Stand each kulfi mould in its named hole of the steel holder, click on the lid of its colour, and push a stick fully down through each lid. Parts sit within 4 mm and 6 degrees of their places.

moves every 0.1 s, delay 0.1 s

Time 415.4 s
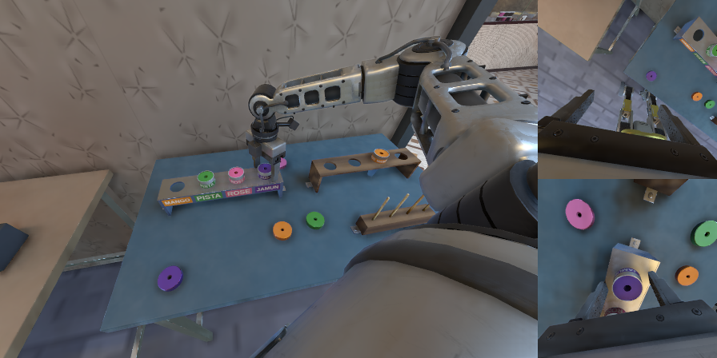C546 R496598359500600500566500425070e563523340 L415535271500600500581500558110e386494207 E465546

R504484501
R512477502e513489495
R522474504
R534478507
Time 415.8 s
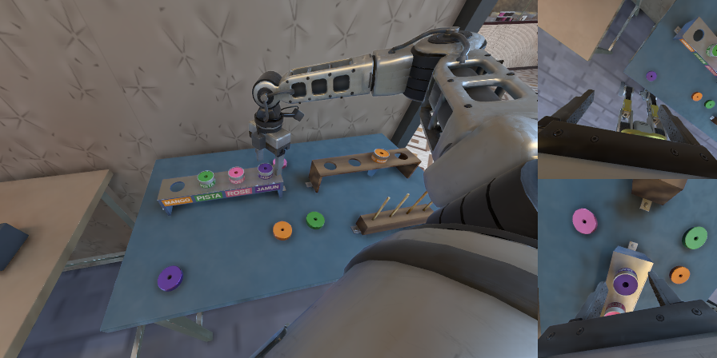C546 R500590360500600500566500425070e566521339 L415535271500600500581500558110e386493207 E465546

R546485509
R555492511
R561498512
R563502512
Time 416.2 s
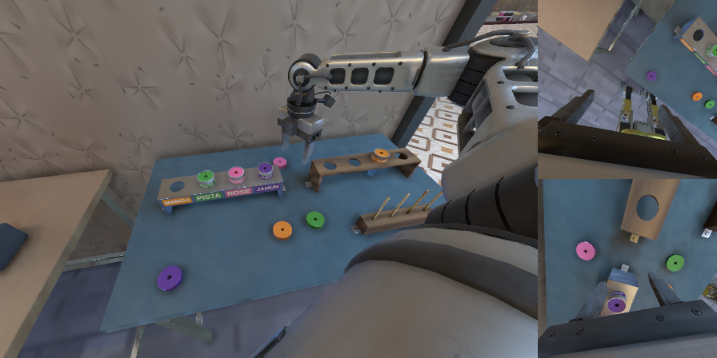C546 R521585364499600500566500425070e582521332 L415535271500600500581500558110e386493207 E465546

R563503512
R562504513
R562504513
R563503512
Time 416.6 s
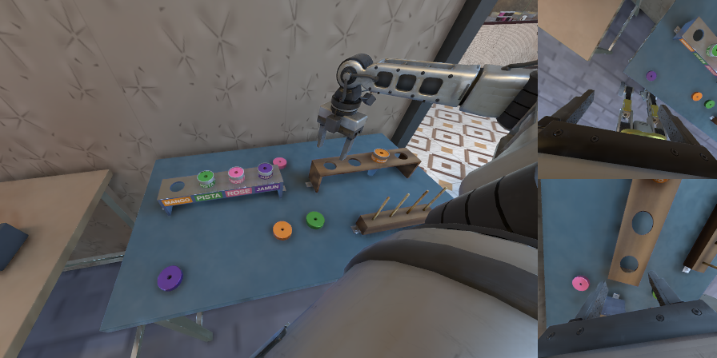C546 R548586370499600500566500425070e597526320 L415535271500600500581500558110e386493207 E465546

R563504512
R560504512
R556503511
R546503509
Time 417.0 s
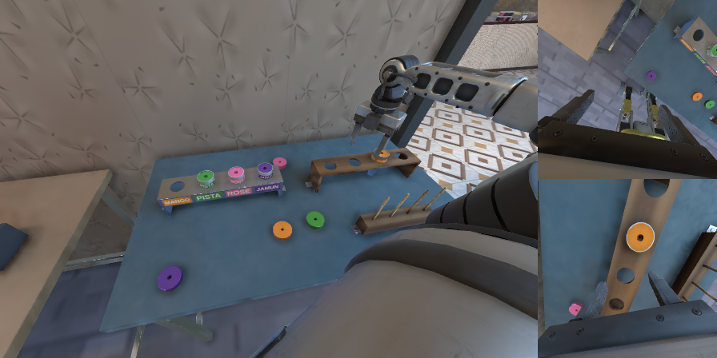C546 R575588375499600500566500425070e605529310 L415535271500600500581500558110e386493207 E465546

R534502507e503505496 Le500499500
R522501505
R513500503
R507501501
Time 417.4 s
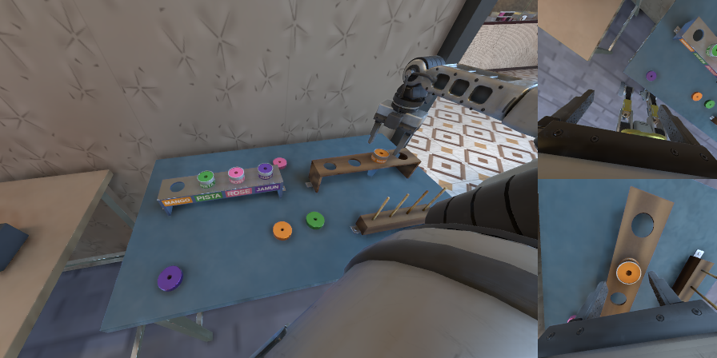C546 R589588378499600500566500425070e606531308 L415535271500600500581500558110e386493207 E465546

hold
hold
hold
hold
R499505500
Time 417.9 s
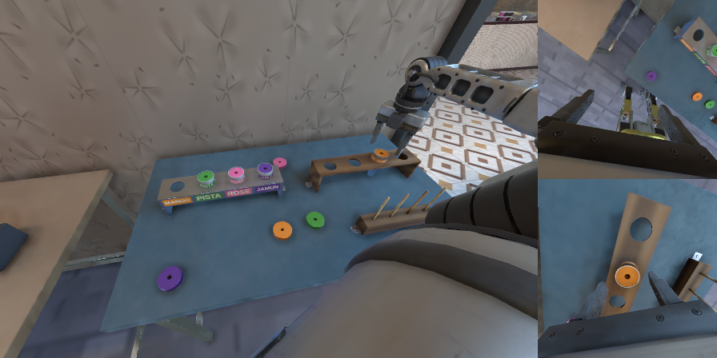C546 R590589378500600500566500425070e606530308 L415535271500600500581500558110e386493207 E465546

R499512500
R500517500
R500518500
R500515500
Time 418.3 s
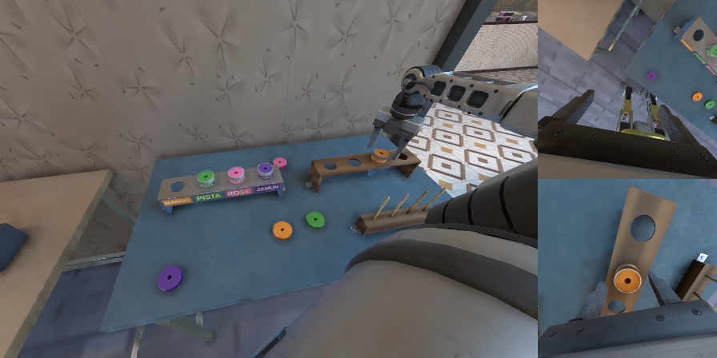C546 R590594378500600500566500425070e606530308 L415535271500600500581500558110e386493207 E465546

R499510500500500500460
R500505500500500500460
R500502500501500500460
R500500500501500500490
